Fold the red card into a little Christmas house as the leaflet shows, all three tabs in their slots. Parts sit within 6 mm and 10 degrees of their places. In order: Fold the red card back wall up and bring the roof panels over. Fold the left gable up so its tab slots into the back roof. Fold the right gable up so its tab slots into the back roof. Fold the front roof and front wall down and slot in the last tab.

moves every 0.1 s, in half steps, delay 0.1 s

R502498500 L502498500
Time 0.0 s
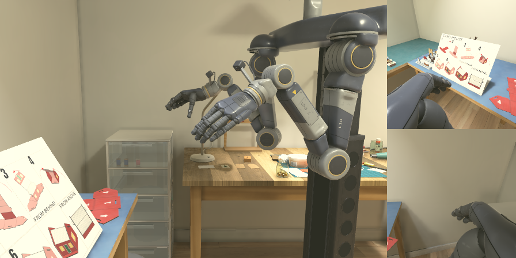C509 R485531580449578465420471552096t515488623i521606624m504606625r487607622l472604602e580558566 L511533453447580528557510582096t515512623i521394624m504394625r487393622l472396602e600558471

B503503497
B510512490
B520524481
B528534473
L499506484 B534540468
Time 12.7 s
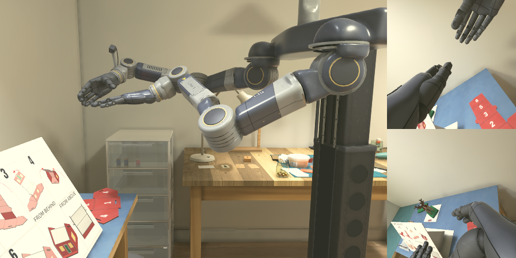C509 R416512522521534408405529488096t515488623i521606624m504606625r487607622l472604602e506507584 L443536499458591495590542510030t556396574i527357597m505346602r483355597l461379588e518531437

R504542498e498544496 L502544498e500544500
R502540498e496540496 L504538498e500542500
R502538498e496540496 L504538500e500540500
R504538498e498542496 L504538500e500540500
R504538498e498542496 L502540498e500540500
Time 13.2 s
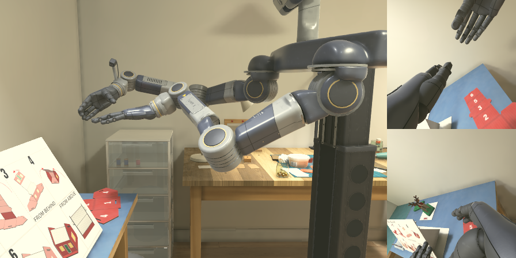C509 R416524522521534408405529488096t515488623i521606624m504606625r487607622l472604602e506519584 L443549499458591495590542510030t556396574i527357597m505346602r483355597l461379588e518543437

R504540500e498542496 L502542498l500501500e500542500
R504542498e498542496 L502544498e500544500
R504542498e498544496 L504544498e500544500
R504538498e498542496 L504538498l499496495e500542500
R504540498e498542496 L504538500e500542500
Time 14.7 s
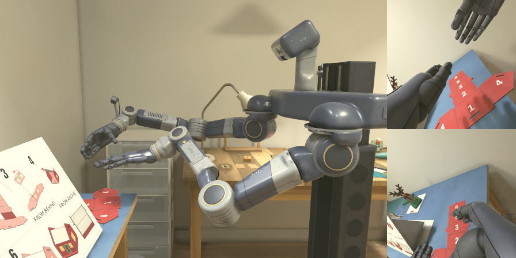C509 R416560522521534408405529488096t515488623i521606624m504606625r487607622l472604602e506555584 L443585499458591495590542510030t556396574i527357597m505346602r483355597l461379588e518579437

R502536500e498538496 L502536500e500538500
R504536500e498538496 L504536498e500538500
R504536498e498538498 L504536498e500538498
R504538498e498540496 L502538498e500540500
R502536498e498540496 L502538500e500540500
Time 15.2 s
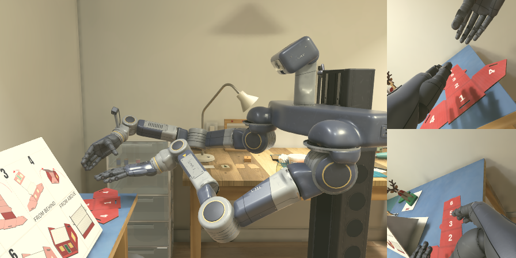C509 R416571522521534408405529488096t515488623i521606624m504606625r487607622l472604602e506565584 L443595499458591495590542510030t556396574i527357597m505346602r483355597l461379588e518590437

R502536498e498540496 L502538500e500540500
R504536498e498538496 L502536498e500540500
R504530500e498536498 L502530498e498536500
R502522500e496530496 L502524500e496530500
R502516500e496520496 L502516500e498520500
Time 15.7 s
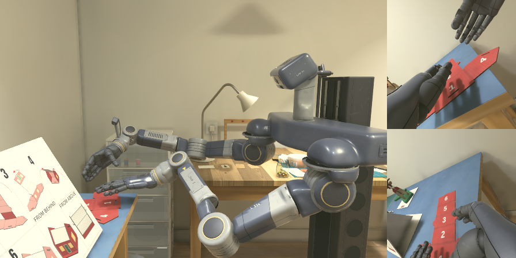C509 R416580522521534408405529488096t515488623i521606624m504606625r487607622l472604602e506575584 L443605499458591495590542510030t556396574i527357597m505346602r483355597l461379588e518600437

R504508498e498512496 L502508498
R504502498e500502498
Re498502496
hold
L502500500
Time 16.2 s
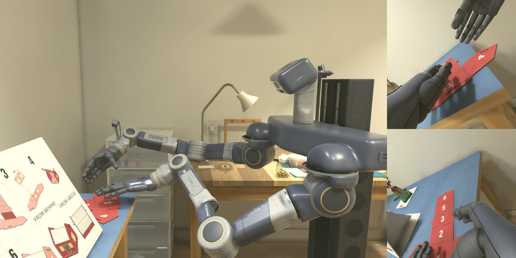C509 R416581522521534408405529488096t515488623i521606624m504606625r487607622l472604602e506577584 L443606499458591495590542510030t556396574i527357597m505346602r483355597l461379588e518601437

hold
Rt500501500i500499500r500496500l500497501 L504506498l500501500
R504502498t500510503i500495502m500497501 L506528495
R504504496t500504501i500495501m500495500r500495500l500498501 L505546493
R504504496t500504501i500496501r500497500l500498501 L503548494l499496495
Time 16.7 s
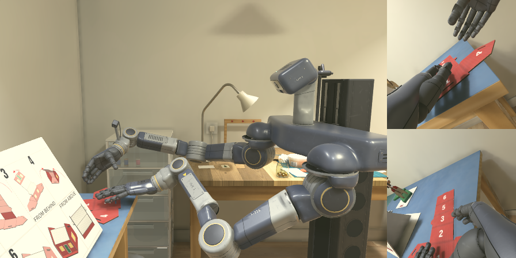C509 R416582522521534408405529488094t515494625i521601625m504604626r488602622l472601603e506577584 L443612498458591495590542510030t556396574i527357597m505346602r483355597l461382591e519604436

R504502498t500503500i500495500m500496500r500495500l500496502 L506538495502502502500
R504504498t500503500i500497500m500496500l500500501 L514524497
R504504496i500496500m500495500r500495500l500496502 L526514496500504500500m500503503l499498497
R504504496i500497500m500496500 L542512494500508498500m499503503l499499498
R504504498t500506499i500496500m500495500r500495500l501496502 L550510493502510496500m499503502r500502502l499499498
